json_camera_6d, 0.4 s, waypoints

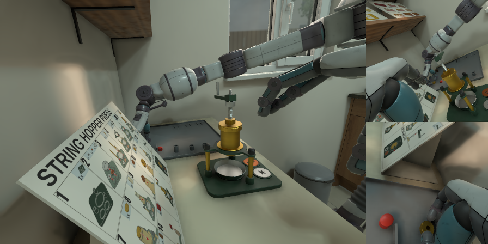R -187 121 756, 7 95 30, -38 31 -87, 11, tips 24 36 133, 26 80 136, 9 54 91. L 205 14 268, -21 76 61, 57 60 -56, 119, tips 21 14 152, 30 -130 154, 6 -130 154. Base. Camera 344, -7 -95 -30
{"right": {"position": [-0.187, 0.121, 0.756], "rotation": [0.921, 0.053, -0.385, -0.382, 0.308, -0.871], "gripper": 0.011, "thumb": [0.024, 0.036, 0.133], "index": [0.026, 0.080, 0.136], "middle": [0.009, 0.054, 0.091]}, "left": {"position": [0.205, 0.014, 0.268], "rotation": [0.794, -0.235, 0.560, 0.572, 0.600, -0.559], "gripper": 0.119, "thumb": [0.021, 0.014, 0.152], "index": [0.030, -0.130, 0.154], "middle": [0.006, -0.130, 0.154]}, "base": [0.000, 0.000, 0.000]}

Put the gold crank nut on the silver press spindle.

{"right": {"position": [-0.187, 0.123, 0.756], "rotation": [0.921, 0.053, -0.385, -0.382, 0.308, -0.871], "gripper": 0.007, "thumb": [0.024, 0.039, 0.133], "index": [0.026, 0.075, 0.136], "middle": [0.009, 0.054, 0.093]}, "left": {"position": [0.205, 0.014, 0.268], "rotation": [0.794, -0.235, 0.560, 0.572, 0.600, -0.559], "gripper": 0.119, "thumb": [0.021, 0.013, 0.152], "index": [0.030, -0.130, 0.154], "middle": [0.006, -0.130, 0.154]}, "base": [0.000, 0.000, 0.000]}
